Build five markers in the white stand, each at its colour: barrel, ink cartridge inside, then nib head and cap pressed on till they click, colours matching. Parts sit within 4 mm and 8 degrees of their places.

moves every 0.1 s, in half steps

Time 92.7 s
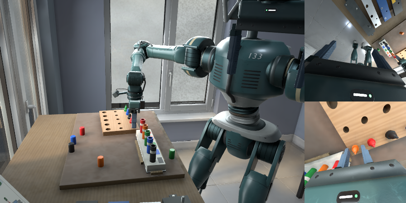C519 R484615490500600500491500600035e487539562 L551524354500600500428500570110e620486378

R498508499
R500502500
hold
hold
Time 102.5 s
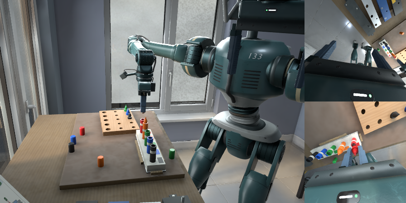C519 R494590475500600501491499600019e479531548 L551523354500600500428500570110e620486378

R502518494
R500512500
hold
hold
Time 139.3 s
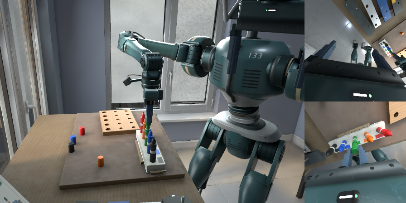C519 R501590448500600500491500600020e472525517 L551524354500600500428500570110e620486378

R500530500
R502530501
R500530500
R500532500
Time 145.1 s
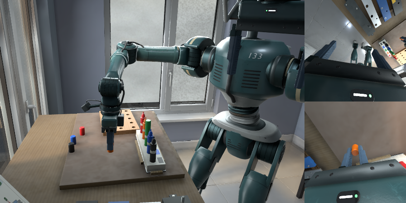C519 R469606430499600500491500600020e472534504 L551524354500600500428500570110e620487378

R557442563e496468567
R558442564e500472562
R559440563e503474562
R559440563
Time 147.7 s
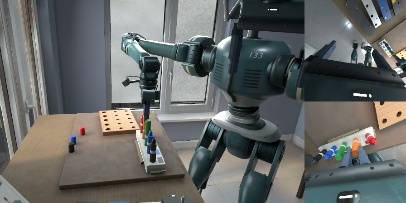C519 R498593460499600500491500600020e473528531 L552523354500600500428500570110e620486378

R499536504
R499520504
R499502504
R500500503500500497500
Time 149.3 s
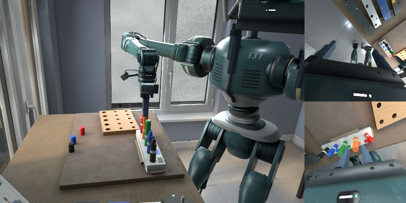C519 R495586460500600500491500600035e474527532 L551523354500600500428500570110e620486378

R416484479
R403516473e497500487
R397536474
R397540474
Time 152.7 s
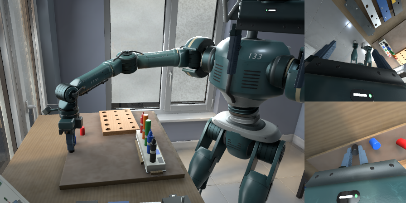C519 R428618442500600500491500600020e473544499 L551524354500600500428500570110e620487378

R521474494
R542460488e494466523
R568456481
R589456475
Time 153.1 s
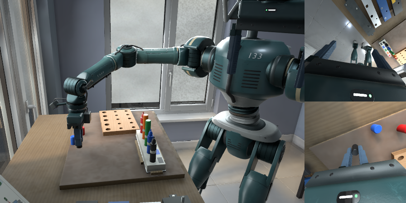C519 R439610439500600500491500600020e472539503 L551523354500600500428500570110e620486378

R600456474500500500500
R604454472
R604452472
R605452471
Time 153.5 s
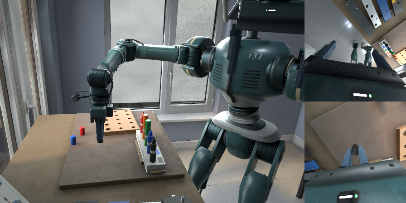C519 R461600433499600500491500600020e472533507 L551524354500600500428500570110e620486378

R607452469e505468488
R605452471498500499500e506468477
R605454471e509468471
R605454471
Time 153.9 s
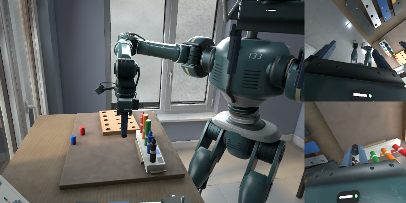C519 R483591428499600500491500600020e473526502 L551524354500600500428500570110e620487378

R605452471
R597458474
R586468478
R565486482
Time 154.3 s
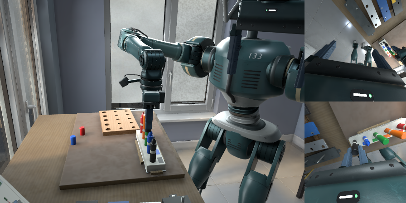C519 R502583423499600500491500600020e476521494 L551524354500600500428500570110e620486378

R539508488
R517518496
R504516498
R501508498
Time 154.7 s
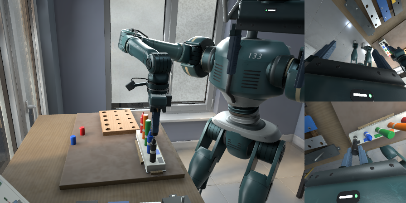C519 R506585421500600500491500600020e477522490 L551524354500600500428500570110e620486378

R498504499
hold
hold
hold
hold
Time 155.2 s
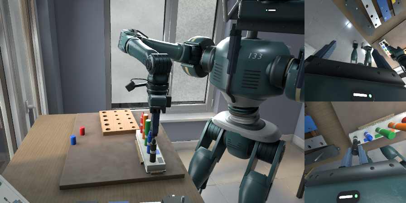C519 R506586421500600500491500600020e477522490 L551524354500600500428500570110e620486378

R499516502
R499532502
R499536502
R500532500
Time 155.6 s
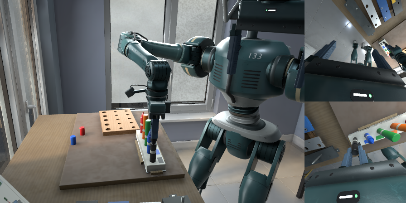C519 R505591422500600500491500600020e477524490 L551524354500600500428500570110e620486378

R500530500
R500530500
R500532500
R499538502
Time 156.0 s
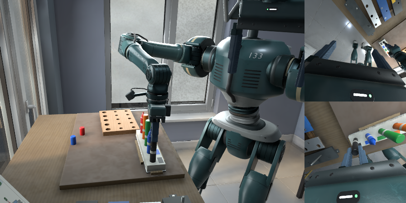C519 R506593421499600499491501600020e477526489 L551523355500600500428500570110e620486378

hold
R497536503
R499520504e500500500
R499504504
R497500503
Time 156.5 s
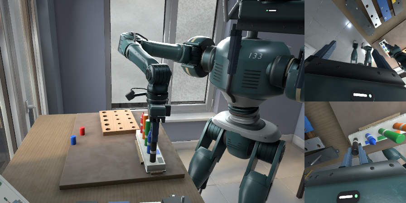C519 R506593421499600499491500600020e477525489 L551524354500600500428500570110e620486378

hold
hold
hold
R500500500500500500516
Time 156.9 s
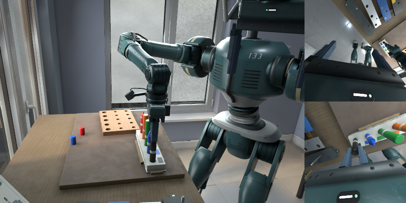C519 R505593421500600500491500600020e477525490 L551523354500600500428500570110e620486378

hold
hold
hold
R500496500
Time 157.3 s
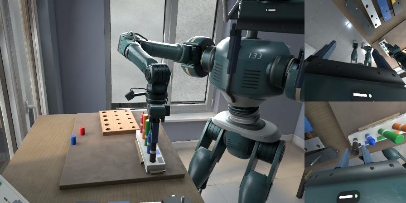C519 R505593422500600500491500600036e477525490 L551523354500600500428500570110e620486378

R500480500
R496458502
R482440509
R462438518
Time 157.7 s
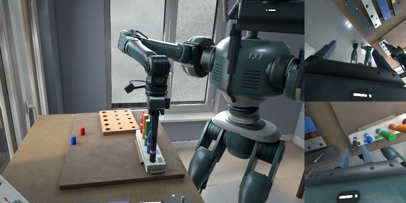C519 R504586422500600500491500600036e476522492 L551524354500600500428500570110e620486378

R434464528
R414496537
R403522541
R406532541
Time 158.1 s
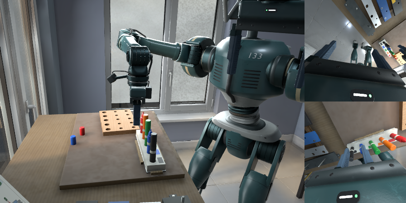C519 R488583429500600499491501600036e474523503 L551524354500600500428500570110e620486378

R407536539e491518548
R408534541e494516542
R407534542502500501500e495520537
R407536542e496522530
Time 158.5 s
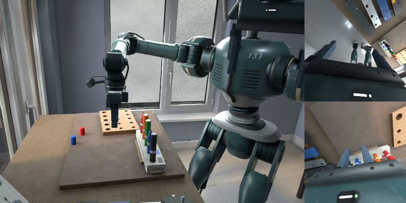C519 R468590438500600500491500600036e472527512 L551523354500600500428500570110e620486378

R407536539e498518524
R408536541e499514520
R408534541e498518514
R408534541
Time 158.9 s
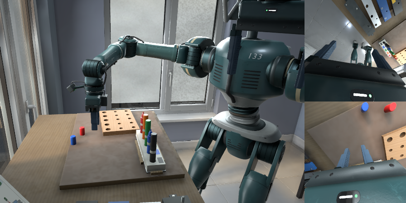C519 R449597446500600500491500600036e472531517 L551524354500600500428500570110e620486378

R408534541
R410536539
R422536534502500501500
R441536526
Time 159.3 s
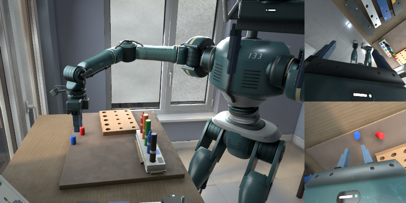C519 R430605454500600500491500600036e471536515 L551524354500600500428500570110e620486378

R464534514
R482530506
R496522499
R500512500
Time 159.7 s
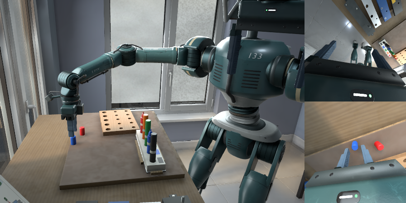C519 R426611456500600500491500600036e471539513 L551524354500600500428500570110e620486378

hold
hold
hold
R500518500
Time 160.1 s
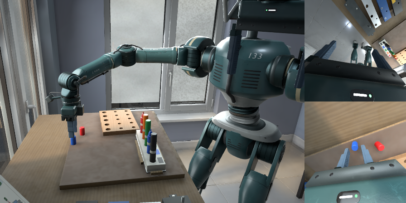C519 R426612456500600500491500600036e471539513 L551524354500600500428500570110e620486378

R500536500
R500536500
R498522499
hold
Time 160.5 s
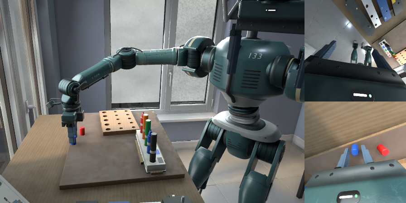C519 R425618456500600500491500600036e472542512 L551524354500600500428500570110e620486378

R501504498
hold
hold
R500500500500500500478
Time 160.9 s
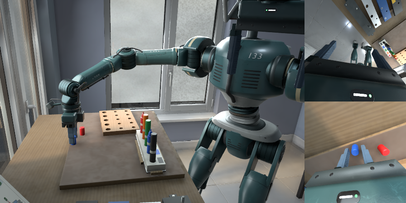C519 R425618456500600500491500600036e472542511 L551524354500600500428500570110e620486378

hold
hold
hold
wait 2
R503496500500500500492
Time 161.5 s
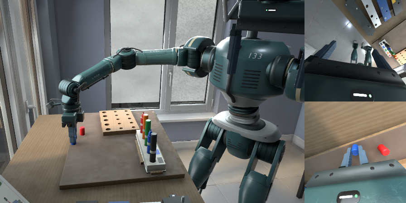C519 R425618456500600500491500600020e472542511 L551524354500600500428500570110e620486378

R510484498
R524468494
R547462487
R569460480
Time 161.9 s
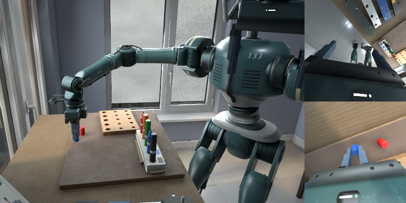C519 R431613454500600500491500600020e471539515 L551524354500600500428500570110e620486378

R585460477e501470524
R591460475e502470520
R591460475e503472515
R593460473
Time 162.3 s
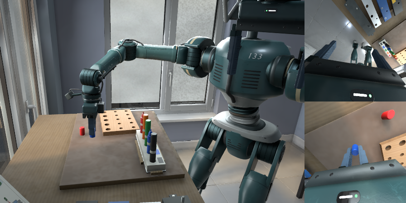C519 R449605449499600500491500600020e472533519 L551524354500600500428500570110e620487378

R593456473
R593458473498500499500
R591458475
R591458472
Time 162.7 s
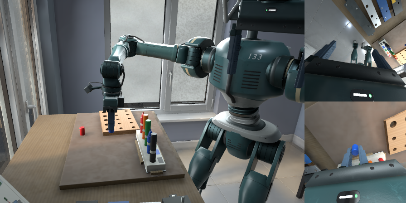C519 R468596444499600500491500600020e472529519 L551523354500600500428500570110e620487378

R593458473
R593460473
R591460475e505472460
R590460474e506470458
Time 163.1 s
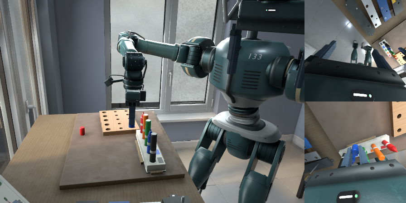C519 R488587439499600500491500600020e472525512 L551523354500600500428500570110e620487378

R582468477e507476461
R568482481e507484464
R544502488
R522516492
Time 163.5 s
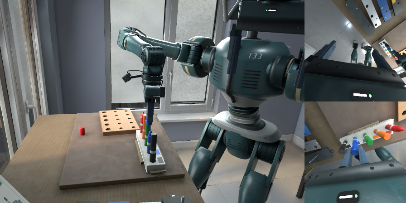C519 R502583435499600500491500600020e474521504 L551524354500600500428500570110e620486378

R507518498
R500512500498500499500
hold
R500502500
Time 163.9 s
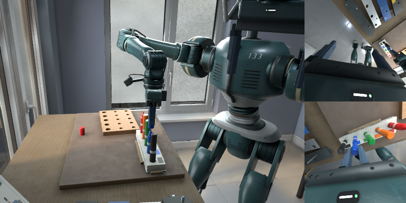C519 R503586435500600500491500600020e474522504 L551524354500600500428500570110e620486378

hold
hold
hold
R500518500
R500534500
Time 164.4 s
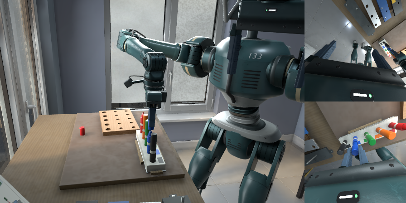C519 R503588435500600500491500600020e474523504 L551523354500600500428500570110e620486378

R500538500
R498532499
R500530500
R500530500
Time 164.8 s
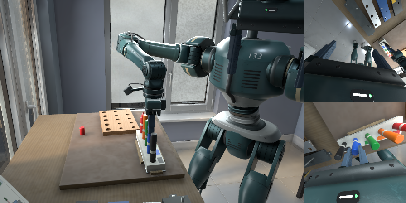C519 R503593435500600499491500600020e473526503 L551523354500600500428500570110e620486378

R500532500
R499538502
R500540503
R499536504
R499520504
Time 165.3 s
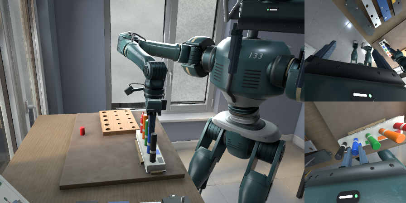C519 R503593434499600499491501600020e473526502 L551523354500600500428500570110e620486378

R499504504
R500500503
hold
hold
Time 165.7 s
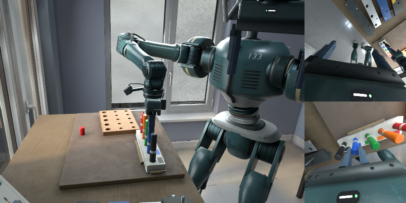C519 R503593435500600499491501600020e473526503 L551524354500600500428500570110e620487378

hold
R500500500501500498515
hold
hold
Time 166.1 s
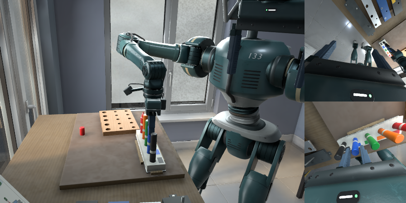C519 R503593435500600500491500600033e473526503 L551523354500600500428500570110e620486378

R500500500
R500498500
R499478502
R495454503e504474508
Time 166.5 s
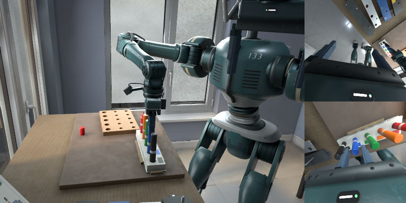C519 R503592435501600500491500600035e473526503 L551524354500600500428500570110e620486378

R476438513
R453440525
R427470540
R409506552
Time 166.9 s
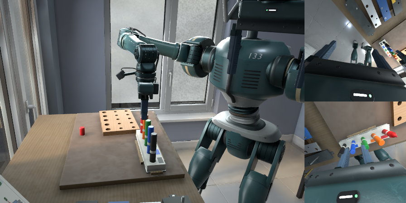C519 R494581440500600500491500600035e473522512 L551523354500600500428500570110e620486378

R403530557502500501500
R403536557e500524565
R404538555e504518558
R403540554
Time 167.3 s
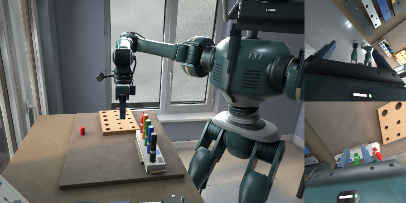C519 R474588451500600500491500600035e473527526 L551523354500600500428500570110e620486378

R401540556
R403540557
R404538555
R404538555
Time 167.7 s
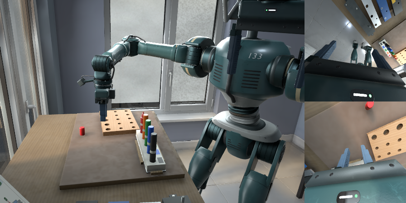C519 R453596462500600500491500600035e474532534 L551523354500600500428500570110e620486378

R404538555
R408540553502500501500e500506500
R420540545e498506493
R435536534
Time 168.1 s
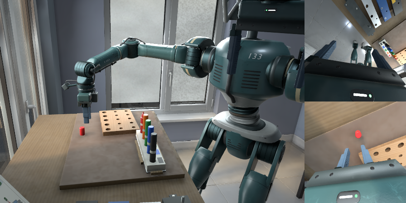C519 R434604473500600500491500600035e474534535 L551524354500600500428500570110e620487378

R461536522
R481532510
R495522503
R500512500
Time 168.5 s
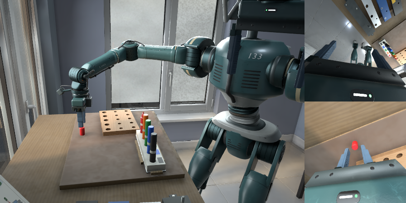C519 R429611476500600500491500600035e474537533 L551524354500600500428500570110e620486378

R500506500
hold
hold
hold
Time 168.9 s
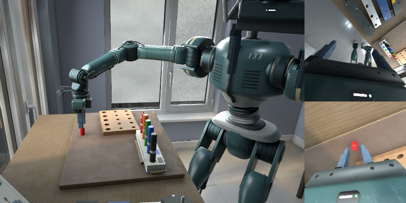C519 R429612476500600500491500600035e474537533 L551524354500600500428500570110e620486378

R501518498
R500536497
R498536499
R500522500
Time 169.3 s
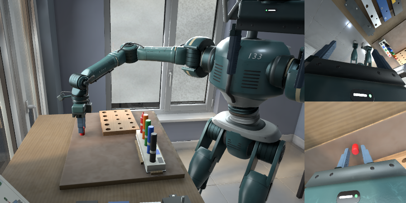C519 R428617476500600500491500600035e473539532 L551524354500600500428500570110e620487378

hold
R500504500
hold
hold
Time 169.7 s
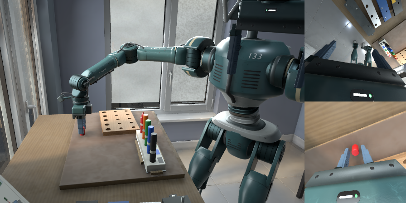C519 R428618476500600500491500600035e473539531 L551524354500600500428500570110e620486378

R500498500500500500479
hold
R500500500
hold
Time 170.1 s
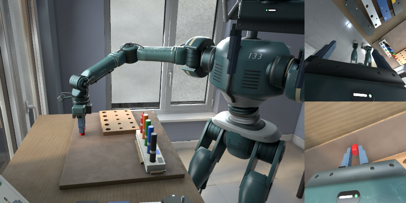C519 R428618476500600500491500600020e473539532 L551524354500600500428500570110e620486378

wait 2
R503500500500500500492
R518490500
R535478498
R557464498
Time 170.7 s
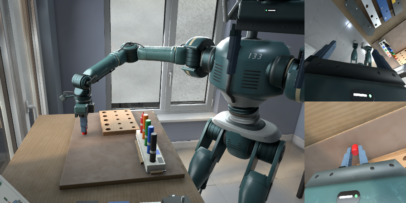C519 R432616476500600500491500600020e474538534 L551524354500600500428500570110e620487378

R571456497
R581452497
R585448495
R586446497
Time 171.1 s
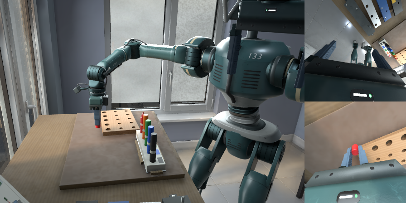C519 R448606475499600500491500600020e477535543 L551524354500600500428500570110e620487378

R588446495
R588448495
R588446495
R588446495
